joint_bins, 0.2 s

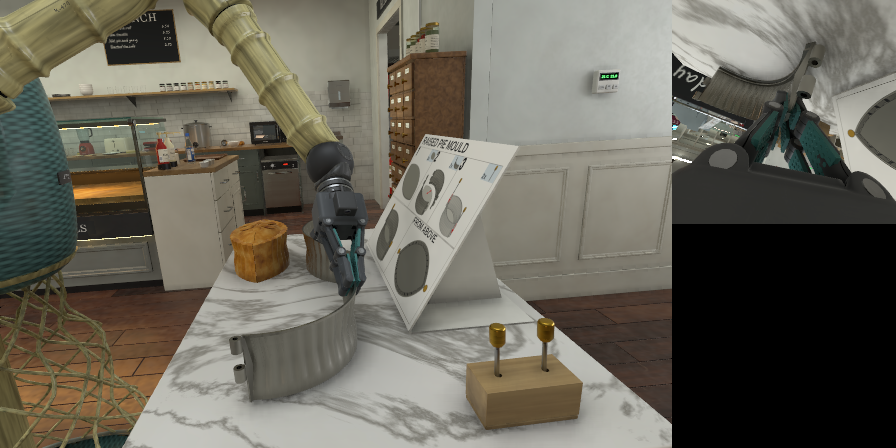R joints 126 -12 -21 102 -44 -38 120, 726 -484 83, -8 -76 -65, 99 0 -13, 4. Torso joints 667. Camera 585 -1006 316, 22 94 -26, 97 -24 -6

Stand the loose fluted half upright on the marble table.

128 129 128 128 128 129 128 62 128
